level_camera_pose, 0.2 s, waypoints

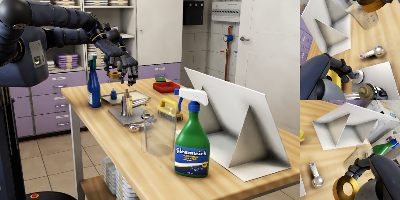R -136 260 1197, 0 100 0, 90 0 -44, 47, tips 15 14 124, 24 76 126, 7 76 126, -10 43 56, -22 42 51. L -106 335 1359, 0 100 0, -72 0 69, 38, tips 15 -21 124, 23 -73 125, 6 -73 125, -10 -41 66, -21 -39 60. Base. Camera 1382, 0 30 96, 100 0 0
R466565549500600500590500456047t500500500i500500500m500500500r500500500l500500500 L473584590500600500428500569038t500500500i500500500m500500500r500500500l500500500 B500500500

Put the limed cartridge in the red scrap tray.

R466565549500600500590500456032t501522496i499488498m500488497 L474589589500600500428500569039t500501500
